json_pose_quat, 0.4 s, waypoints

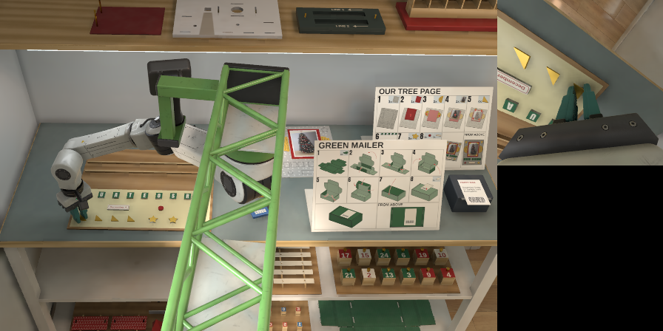R 547 552 820, 0 -1 -100, -78 63 0, 16. Base. Camera -605 -60 2225, 72 5 -69, 10 -99 3
{"arm": {"position": [0.547, 0.552, 0.820], "rotation": [0.001, 0.429, -0.903, 0.002], "gripper": 0.016}, "base": [0.000, 0.000, 0.000]}

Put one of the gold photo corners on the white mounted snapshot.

{"arm": {"position": [0.566, 0.523, 0.849], "rotation": [0.003, 0.399, -0.917, -0.001], "gripper": 0.010}}
